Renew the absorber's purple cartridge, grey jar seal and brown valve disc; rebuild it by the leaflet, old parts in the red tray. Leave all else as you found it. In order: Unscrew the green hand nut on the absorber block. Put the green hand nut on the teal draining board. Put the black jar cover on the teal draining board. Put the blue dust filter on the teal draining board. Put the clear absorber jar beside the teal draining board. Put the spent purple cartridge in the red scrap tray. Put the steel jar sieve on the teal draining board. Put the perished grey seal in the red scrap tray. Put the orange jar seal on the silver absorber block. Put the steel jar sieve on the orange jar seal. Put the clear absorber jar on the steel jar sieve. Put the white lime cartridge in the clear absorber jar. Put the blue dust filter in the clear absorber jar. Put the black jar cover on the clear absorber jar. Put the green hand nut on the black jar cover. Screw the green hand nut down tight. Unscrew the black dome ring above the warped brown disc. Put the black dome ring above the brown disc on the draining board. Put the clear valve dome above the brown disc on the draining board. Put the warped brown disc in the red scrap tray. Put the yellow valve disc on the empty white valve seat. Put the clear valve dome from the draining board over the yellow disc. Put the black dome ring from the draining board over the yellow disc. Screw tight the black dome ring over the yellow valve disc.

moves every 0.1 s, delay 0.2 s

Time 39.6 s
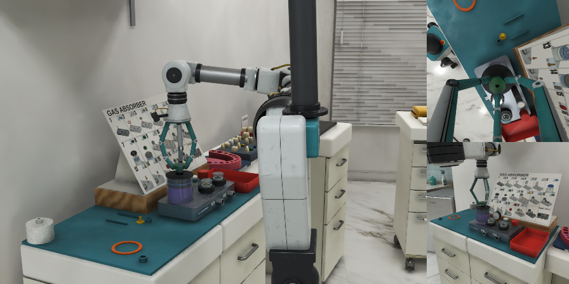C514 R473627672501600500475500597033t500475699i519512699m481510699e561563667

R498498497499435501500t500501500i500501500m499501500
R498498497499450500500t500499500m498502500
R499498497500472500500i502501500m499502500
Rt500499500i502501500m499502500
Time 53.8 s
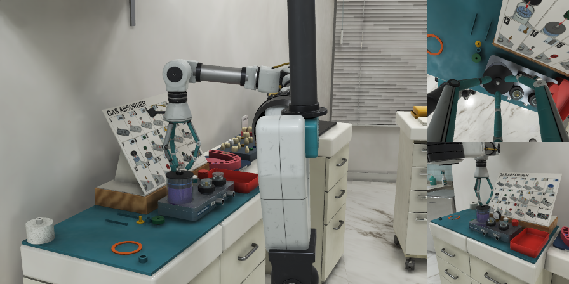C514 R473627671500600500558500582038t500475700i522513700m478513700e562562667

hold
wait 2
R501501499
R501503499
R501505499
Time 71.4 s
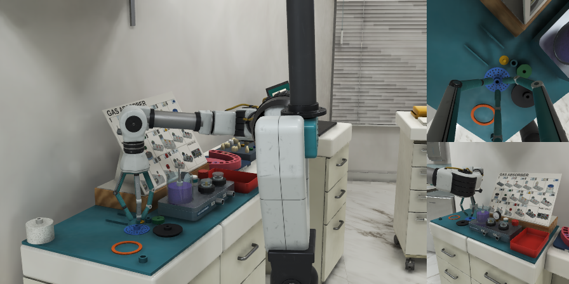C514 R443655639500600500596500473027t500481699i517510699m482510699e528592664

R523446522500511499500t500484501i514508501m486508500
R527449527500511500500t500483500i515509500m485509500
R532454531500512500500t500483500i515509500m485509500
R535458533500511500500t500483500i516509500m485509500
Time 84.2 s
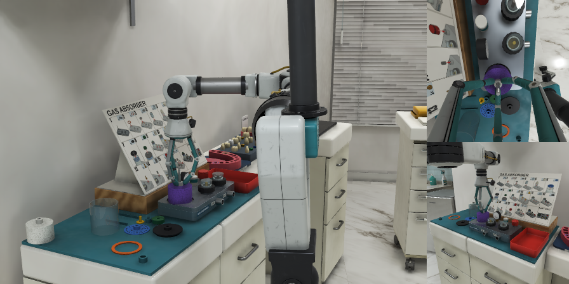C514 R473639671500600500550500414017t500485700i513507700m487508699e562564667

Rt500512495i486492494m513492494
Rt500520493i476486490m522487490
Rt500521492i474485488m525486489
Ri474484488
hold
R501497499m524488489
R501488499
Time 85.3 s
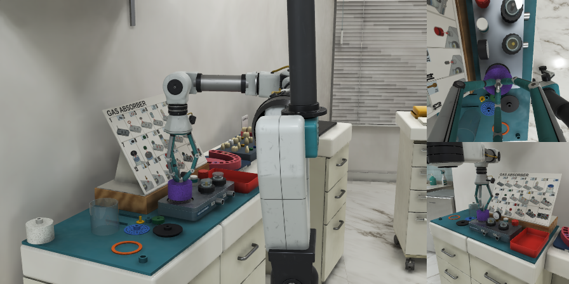C514 R473634671500600500550500414013t500488698i512507699m489506699e562564667

R500449499
R501452499
R501457499
R504466506t500519493i475483487m525488489
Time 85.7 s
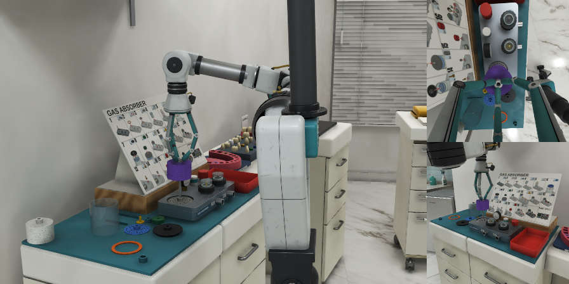C514 R473617671500600500550500414013t500488698i512507699m489506699e561564667

R508475516
R514486529
R519494540
R522501548
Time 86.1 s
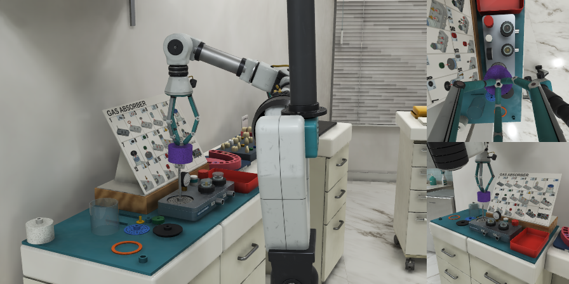C514 R474606675500600500550500414013t500488698i513507699m490507699e558565668

R524505552i473485487m522487489e511498499
R524509553
R524511553
R524514553
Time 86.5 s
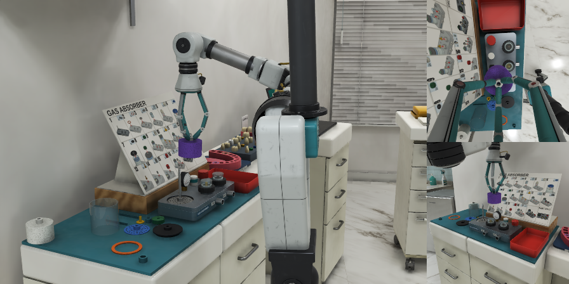C514 R482607693500600499550499414013t500488698i514506699m491507698e562563667

R523515552
R523517551
R523519551t501518493i472485487m522487490
R523522549
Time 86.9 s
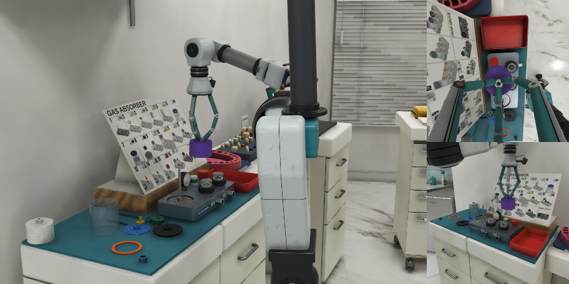C514 R490613712500600499550499414013t500488698i513506699m491507698e564563666

R522525548
R520527544
R518530539
R515530531t501518494i471486487
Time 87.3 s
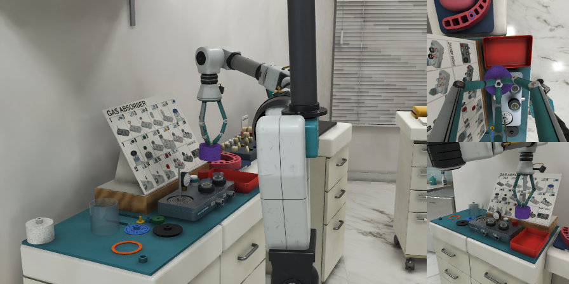C514 R497622731500600499550499414013t500488698i513506699m491507698e560564667

R512529522
R507525513
R505520506
R502511501
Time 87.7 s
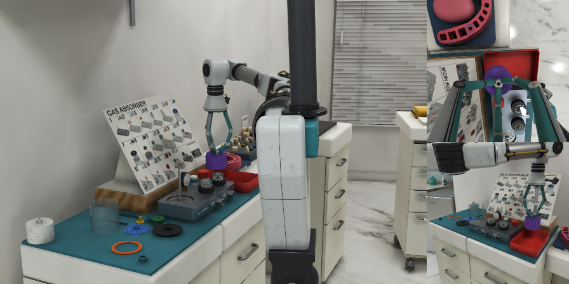C514 R502634743500600499550499414013t500488698i513507699m490507699e553568668

R502503498
hold
R501498497
hold
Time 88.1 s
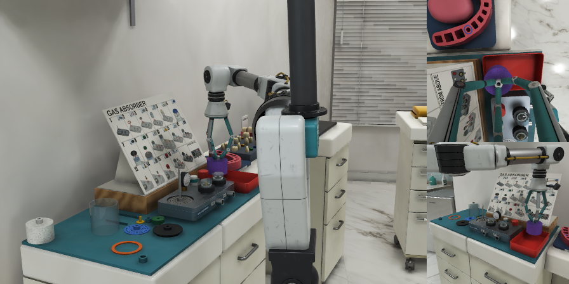C514 R502638744500600500550500414013t500488698i513507699m490507699e552569668

hold
hold
R502505499
R503513502t501517493i471485486
R503520502t501517493
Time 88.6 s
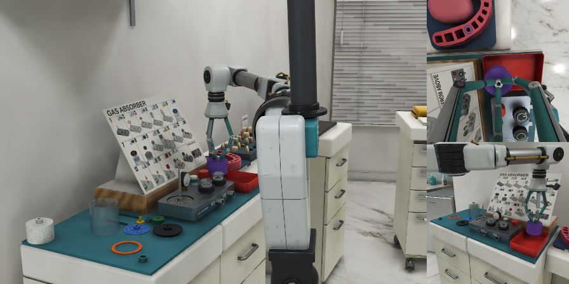C514 R502639744500600500550500414013t500488698i513507699m490507699e552569668

R502521500t501517494
R502517498t501517494
R501512497t501517494
R501505497t501517494
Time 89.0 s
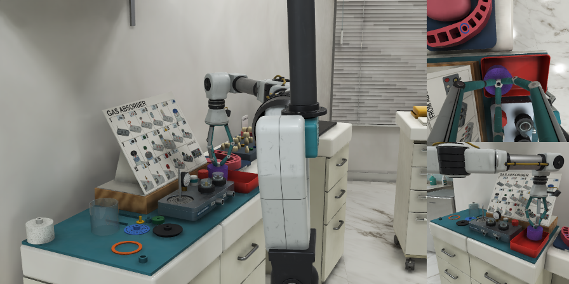C514 R503646746500600500550500414013t500488698i513507699m490507699e551571668

R501501497t501517494
Rt501517494
Rt501517494
Rt501517494
Rt501513496i478488491m517491493
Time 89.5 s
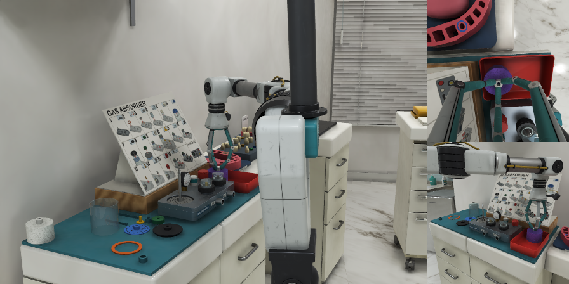C514 R503649746500600500550500414013t500488698i512507699m490506699e551572668

Rt500504499i492496498m506497498
Rt500499500i501500500m499500500
Ri501501500m499501500
Rt500499500i501501500m499501500
Rt500498500i501501500m499501500
Rt500495500i504503500m495503500
Rt500494500m495503500
hold
Ri501500500m498501500
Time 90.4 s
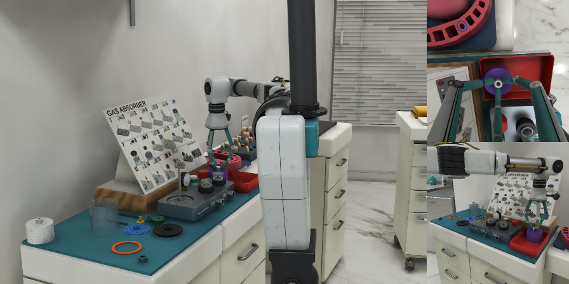C514 R503649746500600500550500414021t500483699i516509700m486509699e551572668

hold
Rm499500500
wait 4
R501499497
hold
hold
R502498497
hold
hold
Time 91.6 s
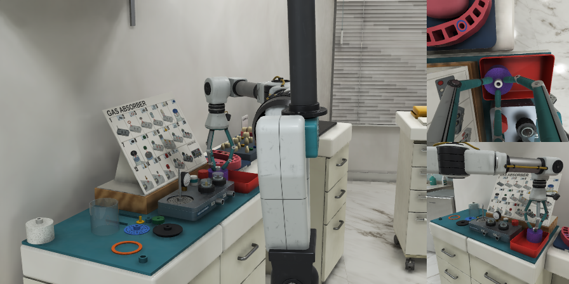C514 R503649745500600500550500414030t500479699i519511700m482511699e551572668

R501486497
R501475496
R498469489
R494470479
